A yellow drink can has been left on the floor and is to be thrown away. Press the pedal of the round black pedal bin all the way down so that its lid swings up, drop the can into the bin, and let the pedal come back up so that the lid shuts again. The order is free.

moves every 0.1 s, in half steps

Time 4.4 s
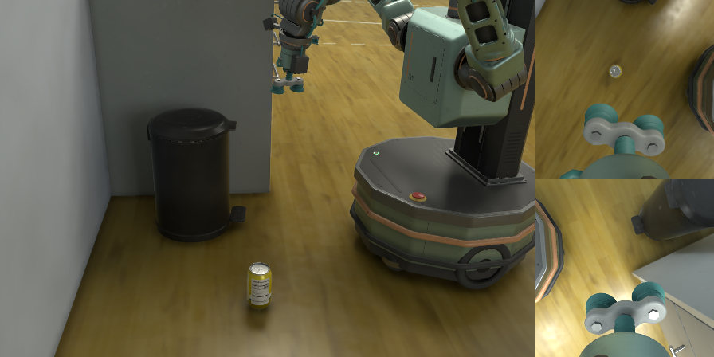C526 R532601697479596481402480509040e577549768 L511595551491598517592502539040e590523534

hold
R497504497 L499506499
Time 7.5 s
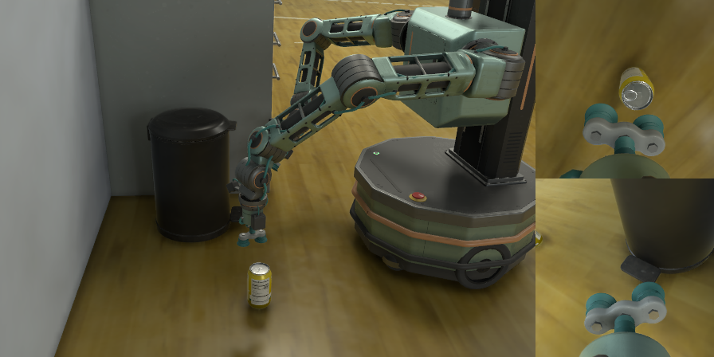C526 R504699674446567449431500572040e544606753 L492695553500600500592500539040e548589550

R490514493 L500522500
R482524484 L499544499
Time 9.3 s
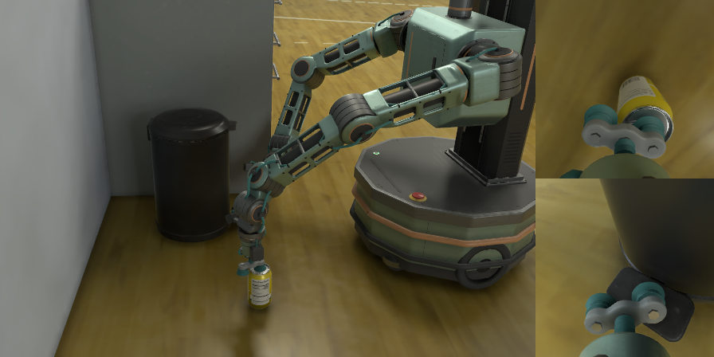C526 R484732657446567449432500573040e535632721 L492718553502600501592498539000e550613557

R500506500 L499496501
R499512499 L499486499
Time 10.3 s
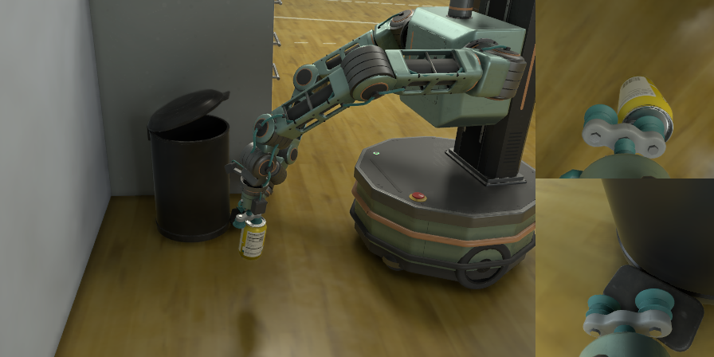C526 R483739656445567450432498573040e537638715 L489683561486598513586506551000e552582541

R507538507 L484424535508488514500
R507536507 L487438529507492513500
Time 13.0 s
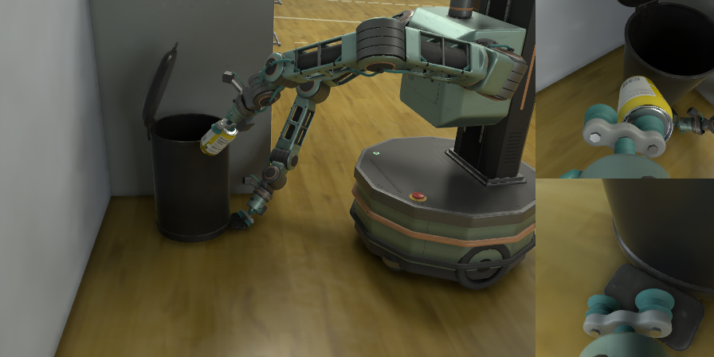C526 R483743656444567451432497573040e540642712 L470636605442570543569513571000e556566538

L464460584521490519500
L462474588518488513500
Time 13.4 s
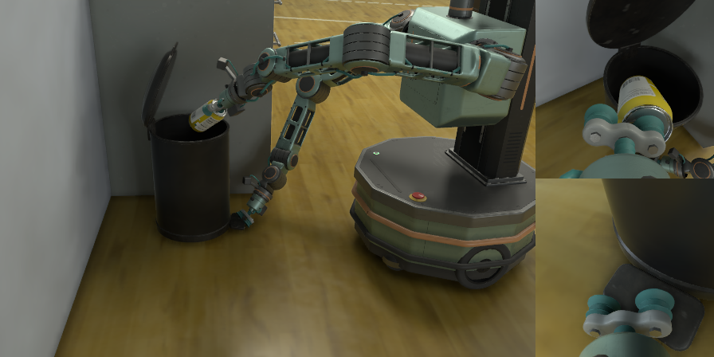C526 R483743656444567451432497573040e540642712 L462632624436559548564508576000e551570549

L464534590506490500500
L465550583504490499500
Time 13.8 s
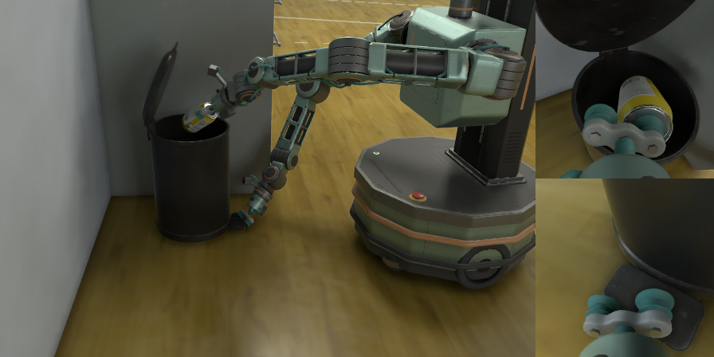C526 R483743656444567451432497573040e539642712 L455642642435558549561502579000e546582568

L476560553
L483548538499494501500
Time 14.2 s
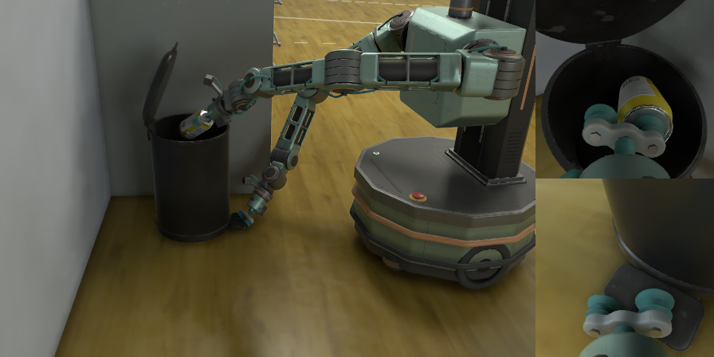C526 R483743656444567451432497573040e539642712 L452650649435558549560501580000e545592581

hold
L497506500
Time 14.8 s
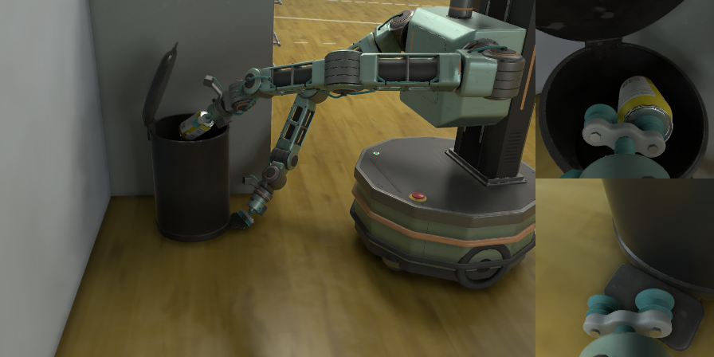C526 R483743656444567451432497573040e540642712 L452650650435559548560501580000e545592582

hold
hold
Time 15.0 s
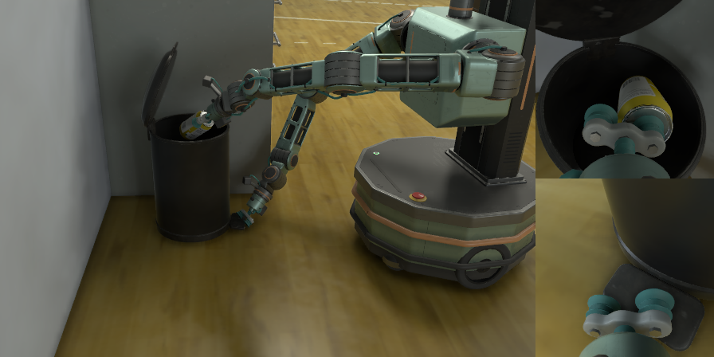C526 R483743656444567451432497573040e540642712 L452650649436559550561499579040e545593582

hold
L499506501497496500500
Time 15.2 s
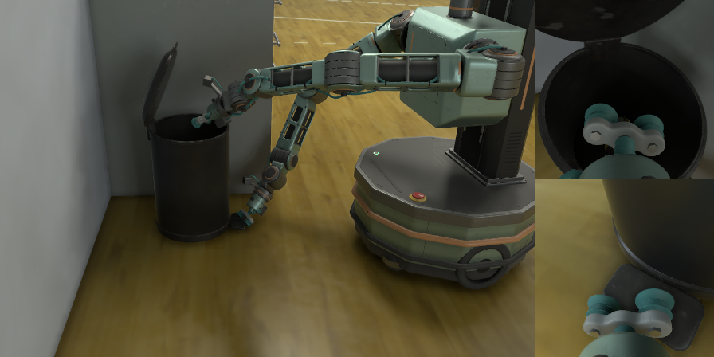C526 R483743656444567451432497573040e540642712 L452650650435559549560500580040e545593582

hold
L502502496
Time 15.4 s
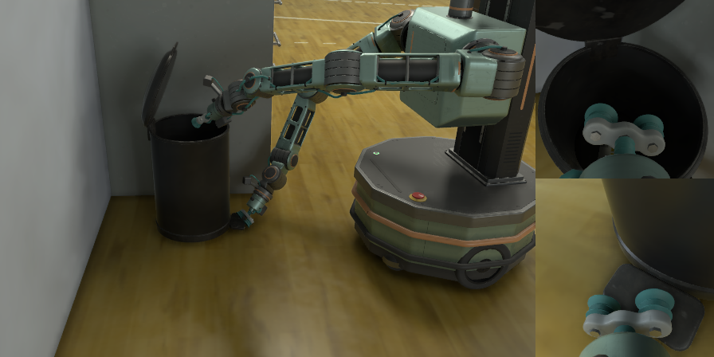C526 R483743656444567451432497573040e540642712 L452650650435559548560501580040e545592582

L506500489
L516494476
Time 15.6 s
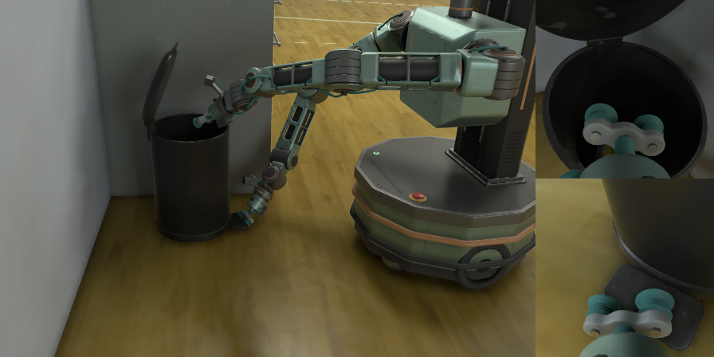C526 R483743656444567451432497573040e540642712 L453650648435559548559501580040e545591580

L529486458
R508520509 L544482442
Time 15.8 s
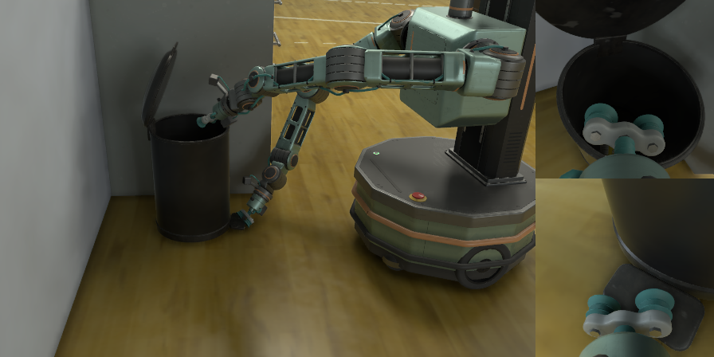C526 R483743656444567451432497573040e540642712 L458647643435559547559501581040e545588572

R508514509 L554482429e511448398
R508506509 L556484425
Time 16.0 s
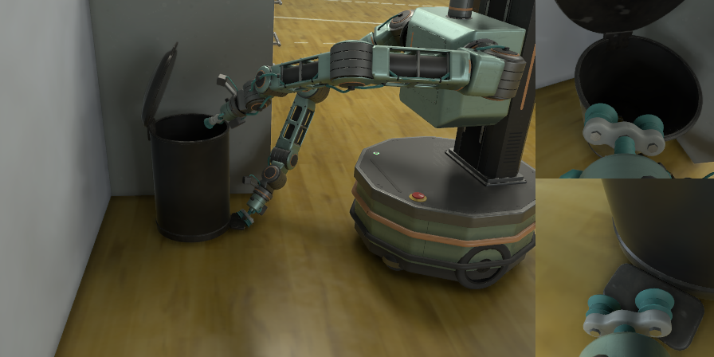C526 R483743656445567450431498573040e539642712 L464645634434559547559501581040e546582561

R507496507 L550486433
R506490506 L539492449
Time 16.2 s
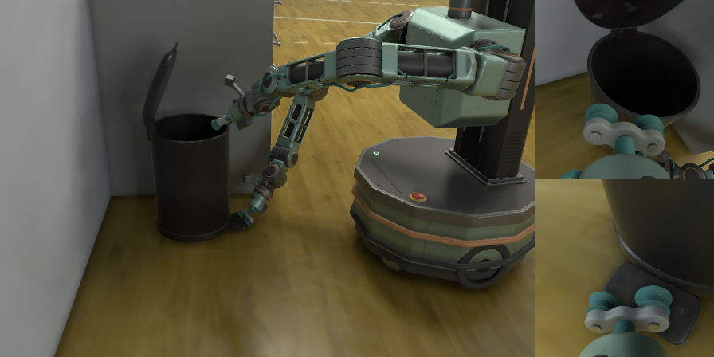C526 R484742657445567450432499573040e539641714 L469644628435559548559500581040e549578552

R503484503 L526496467
R500478500 L513498482
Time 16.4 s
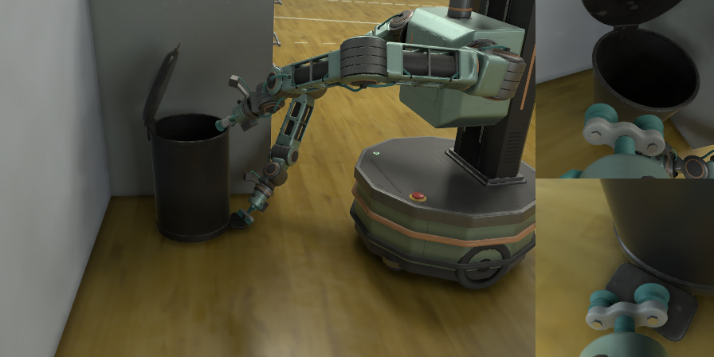C526 R484740657446567450432499573040e538639716 L472643625435559548559500581040e550576547

R500476500
R500478500 L501502499
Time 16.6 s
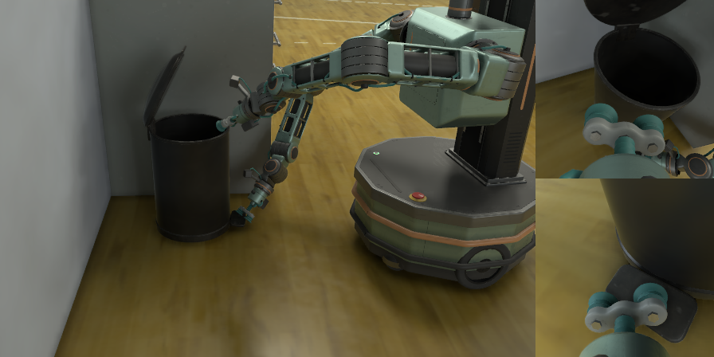C526 R484737657446567450432500573040e537637717 L472643625435559548559500581040e550576546

R500478500
R500472500
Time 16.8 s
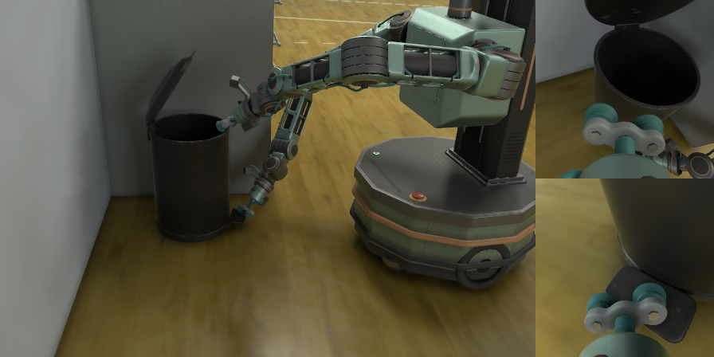C526 R484734657446567449432500573040e536635719 L472643625435559548559500581040e551576546

R501462501
R508448509
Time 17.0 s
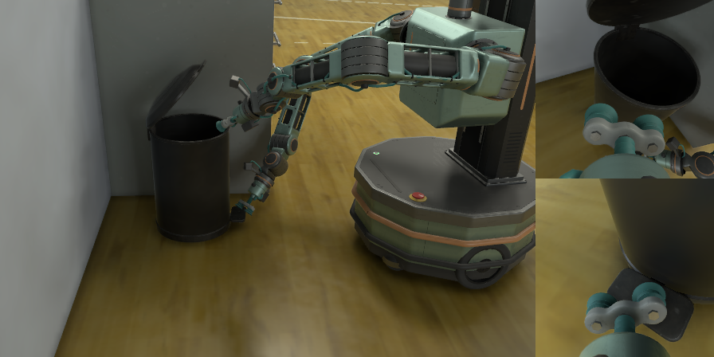C526 R484730657446567449432500573040e535631721 L472643625435559548559500581040e551576546

R524436519
R536430529
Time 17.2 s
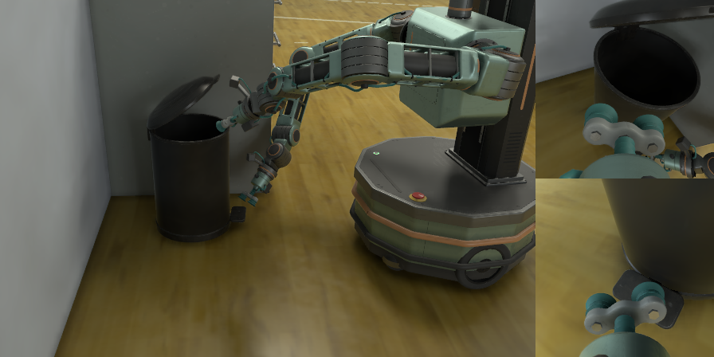C526 R487722660445567450432500573040e534625727 L472643625435559548559500580040e551576546

R546430537
R551430542
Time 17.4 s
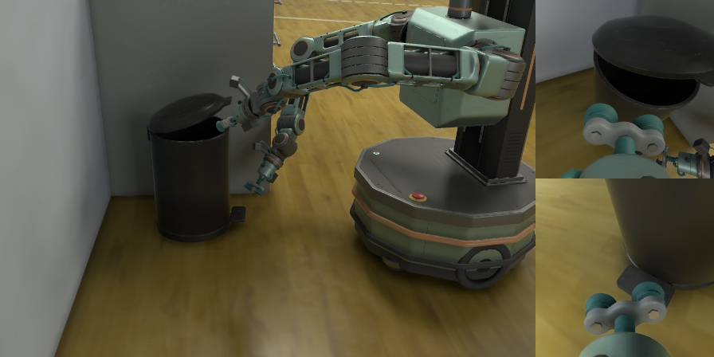C526 R493714664445567450432500573040e535619735 L472643625435559548559500580040e550576546

R553432544
R547438538
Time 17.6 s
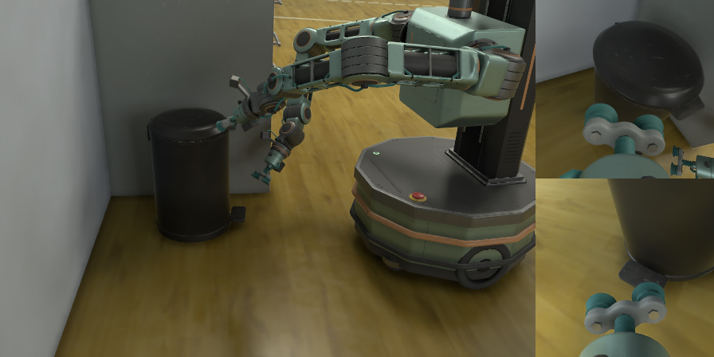C526 R498707669445567450432500573040e538613743 L472643625435559548559500580040e550576546

R539448532
R529460525
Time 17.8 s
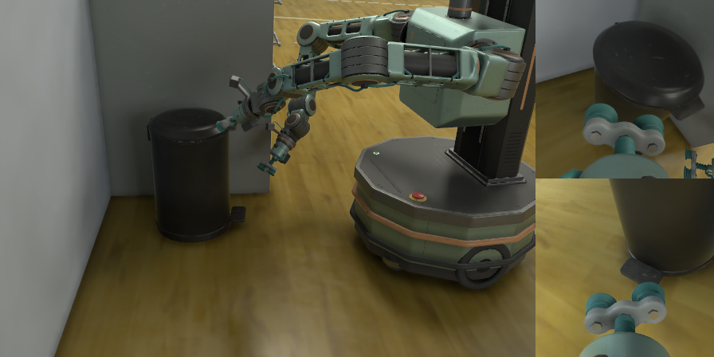C526 R502701672445567450432500573040e541608749 L472643625435559548559500580040e550576546

R519476515
R511488509
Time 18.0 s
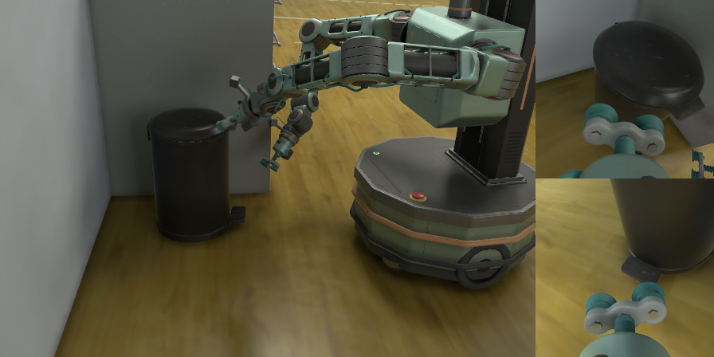C526 R504699673446567449432500573040e543606752 L472643625435559548559500580040e550576546

hold
hold
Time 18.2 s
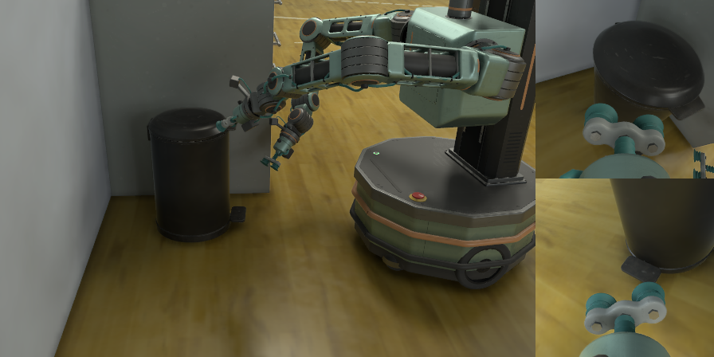C526 R504698674446567449432500573040e544606753 L472643625435559548559500580040e550576546

hold
hold
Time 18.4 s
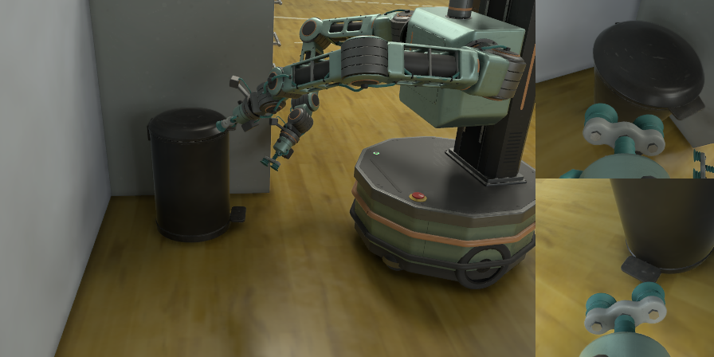C526 R504699674446567449432500573040e544606753 L472643625435559548559500580040e550576546

hold
hold
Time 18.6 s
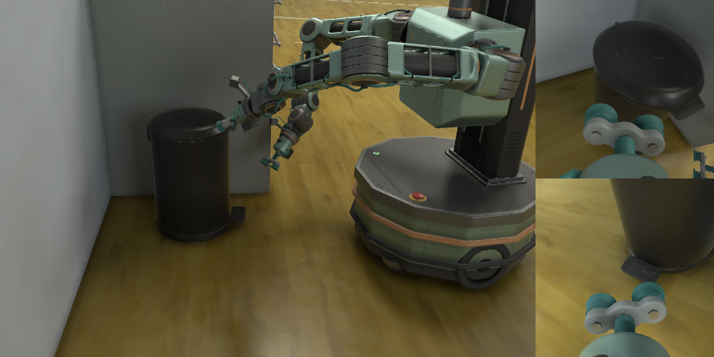C526 R504699674446567449432500573040e544606753 L472643625435559548559500580040e550576546

hold
hold
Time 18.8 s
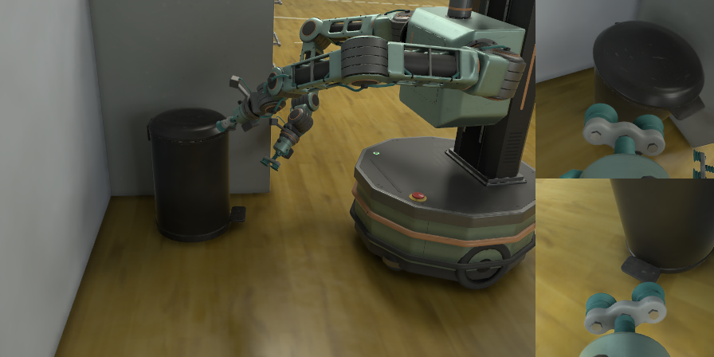C526 R504699674446567449432500573040e544606753 L472643625435559548559500580040e550576546

done
